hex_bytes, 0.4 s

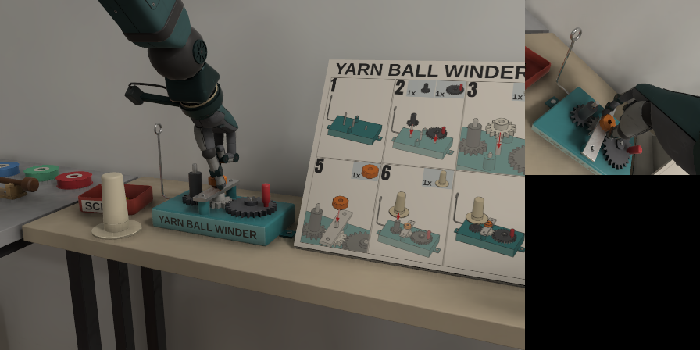R -77 240 841, 0 100 0, 44 0 90, 4, tips 1 34 125, 29 62 125, 7 45 70. Base. Camera 1062, 0 27 96, 100 2 0

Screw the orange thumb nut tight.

800800800800800800FFF8487F77DD7C28187F6800800800800800800
